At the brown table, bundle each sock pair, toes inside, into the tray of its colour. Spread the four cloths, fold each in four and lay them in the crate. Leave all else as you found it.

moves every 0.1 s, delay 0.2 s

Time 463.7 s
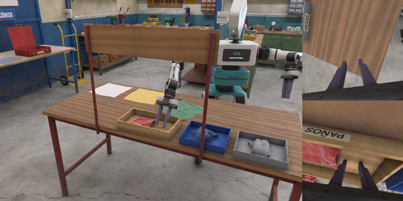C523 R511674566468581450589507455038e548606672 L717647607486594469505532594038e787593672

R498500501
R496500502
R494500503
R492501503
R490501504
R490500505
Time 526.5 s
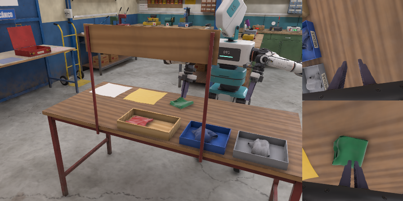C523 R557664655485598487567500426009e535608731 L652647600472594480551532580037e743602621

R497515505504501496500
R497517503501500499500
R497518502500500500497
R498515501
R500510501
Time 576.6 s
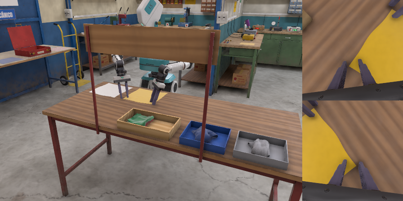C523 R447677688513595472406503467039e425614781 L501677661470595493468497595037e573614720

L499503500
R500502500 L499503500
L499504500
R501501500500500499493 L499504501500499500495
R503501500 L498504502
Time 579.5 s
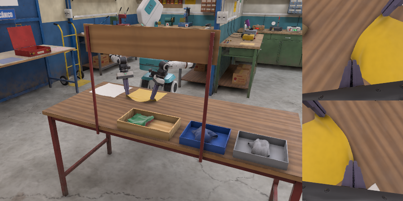C523 R453670692513594468409498458002e419615784 L501670668466594490477502597003e581614722

R508484514494488503500 L506484515494513503500
R508485514494487503500 L507485515494513504500
R508487515493487503500 L508487516494513504500
R508489516493487503500 L508488516493513503500
R508492516494487503500 L507491516493513503500
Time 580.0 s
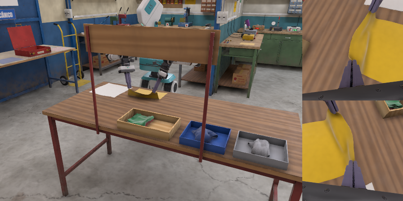C523 R457659699516590460421487439002e409615790 L504660676458590488499513599003e594611726

R508494515494487503500 L507494516494513503500
R508495515494487503500e487500512 L508495516494513503500
R508495515494487502500e487500513 L508496516494513504500
R508496515493487502500 L507496515494513504500
R507497515493487503500 L508497515493512503500
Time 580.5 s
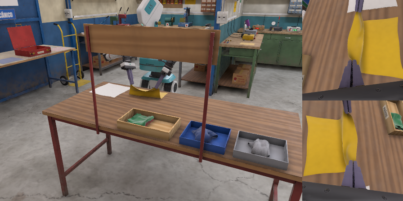C523 R462655708521585453440473425002e402616797 L509655685450586488522526594003e606610732

R507498515494487503500 L508498515493512503500
R507498516494487503500 L508498515494513504500
R508500515493487503500 L508499515494513504500
R507501515493487503500 L508500515493513503500
R507502516493487503500 L508502515493513503500
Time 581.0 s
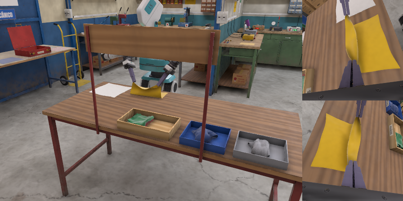C523 R466653716529580448462460417002e396618804 L513653693441580490541540582003e616606740

R507504516493487503500 L508504515494513503500
R507506515494487503500 L508506515494513503500
R507507514494488503500 L508507515494513503500
R506507514494489503500 L508507514494512503500
R506507512495490502500 L507506512495510503500
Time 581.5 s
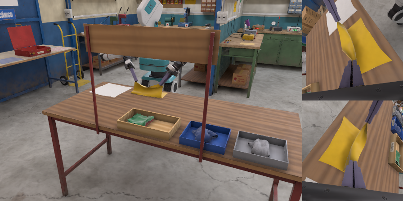C523 R470655725538575446486447416002e392620812 L518655701434575496557553563003e623602748

R504505509496492501500 L505505509496507502500
R503504506497495501500 L503504506497505501500
R501502503499498501500 L502503503499503501500
hold
hold
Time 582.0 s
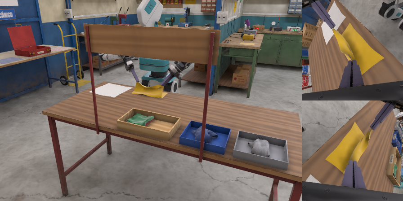C523 R473658731544572446502439421002e390622818 L521658707431572500563561548003e627598752

hold
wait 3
R499500500499500498500 L500500501501500501500
R499500500498501496500 L500500501502499503500
R500500501498501493500 L501500501504498506500
R500501501497502491500 L502500501505498508500
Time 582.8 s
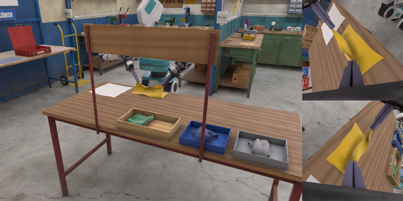C523 R473658731544571446502439421002e389622819 L521658707430571501563561548003e627598752

R499501500496502489500 L502501501506498510500
R499501501496502487500 L502500502507498511500
R499500501496503487500 L503500501507497511500
R499500501496503487500 L503500501507497511500
R498500501496502488500 L502500501507498511500
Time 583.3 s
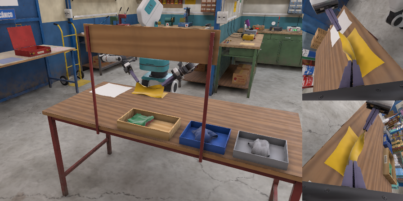C523 R473658731554559440487435425002e388627829 L522658708419559505551565557003e628596754

R498500501497502490500 L502500501506498509500
R499500500497502492500 L501500500504498507500
R499500500498501495500 L501500500503499505500
L501500500
R500500500500500499500
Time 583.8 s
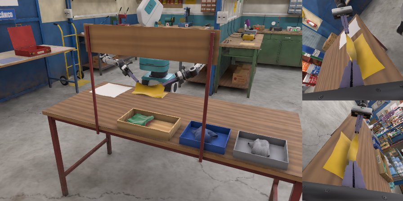C523 R472658732562542434471435430002e387630838 L524658709410543507536565566003e628597755

hold
hold
hold
hold
R501501502500501500500 L501501502500499499500
R501503504500501501500 L502502505
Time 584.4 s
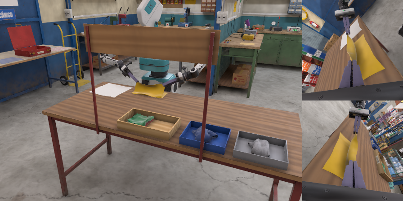C523 R472658732563541434469435431002e387631839 L524658709409541508535565567003e628597754

R500504505500501501500 L503503505500499499500
R501503505500501501500 L503503504
R501503504501501501500 L503503504499499499500e502497503
R500504504501501501500e499499503 L503503505e503500506
R501505505500501501500 L503504506500499499500e503500506
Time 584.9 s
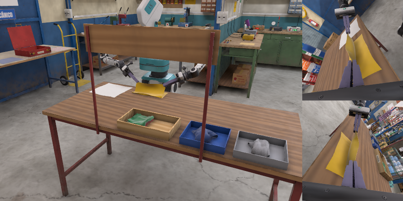C523 R472660734561542433469435431002e387632841 L525660711410542506535565568003e629595756

R502507508500502502500 L505508509499498499500e503498508
R503511511502503502500 L507512512499497498500e505496509
R503513511502503503500 L508513512499497496500e505495509
R504514510502503503500 L507514510499497496500e504496508
R504515510503504503500 L506514509499496495500e503497507
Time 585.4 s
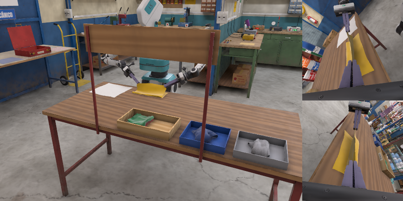C523 R473664738557545431468435431002e388634844 L528664715411545502534565568003e631593759

R503515509504504504500 L505515509500496495500e504497507
R503514508503504504500 L504514507500496495500
R503512506503504503500 L503513505500497496500
R502509504502503502500 L502510504500498497500
R501506502 L502507503500498498500
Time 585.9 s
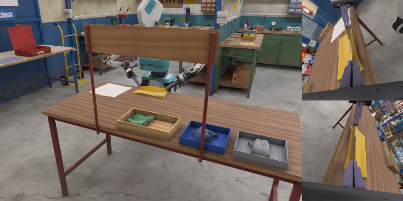C523 R476672743549552430467437430002e393641847 L530671720415552496535563570003e633592763

R500504501501501501500
R500501501
hold
hold
hold
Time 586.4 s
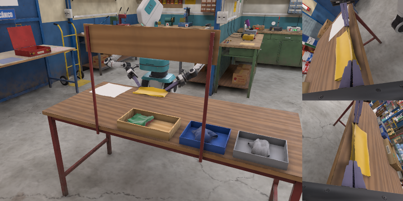C523 R476674744547554430467438429002e395644847 L530674721416554494535562571003e633592763

R499500500
R499500500500500500511 L501500499500500499510e502502502
R499499499 L500499499
R498498499500500500513 L500498498499500500513
R499498498 L499498498
R500498498500500500503 L499498498500500500511
R500498498 L499498498
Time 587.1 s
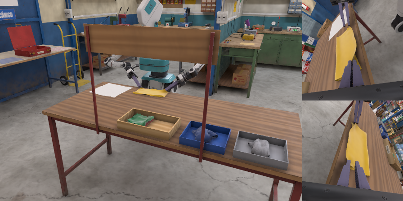C523 R476674744547554430467438429015e395644847 L531673721416555494535562570007e633592764

R499498499 L500498499
R498497504 L504497501
R498496510 L509496504
R497495516 L515495507e507496517
R496494518501500500500 L517494509e507497521
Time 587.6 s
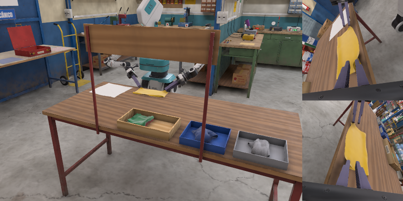C523 R475672743547554430467438429018e394643847 L531672720416555494535562570018e633592764

R493493514503502500500 L512492505503497499500e506497519
R490493509505504500503 L505492500506494496504e504496513
R490493504507505499500 L499491495507491494500
R490493501508506499505 L495491492509490494506
R490493498509506499500 L492491489510489494500
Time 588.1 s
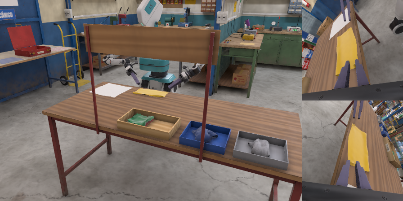C523 R472669751545557431464441428018e391639853 L537668723418557492533558574018e636590774

R491493498509506499500 L490490487509489494500
R491493497508506500500 L489490486509489494500
R491494496509506500504 L488490486510488494504
R490494494509507499500 L487491486510488494500
R490493494508507499500 L487492486509488494500
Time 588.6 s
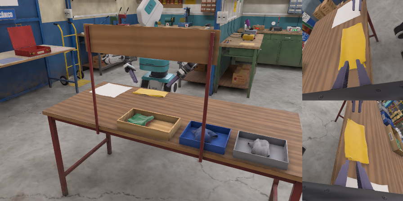C523 R467665751538567436455453424023e390637846 L533663716428569487523541588024e635586768

R490494495509507500500 L488493487509488494500
R490493495509506499504 L488494488509488494504
R489493495509506499500 L488495491509489494500
R488494496508507500500 L490497494509489494500
R486494496508507500500 L491498497507487496500
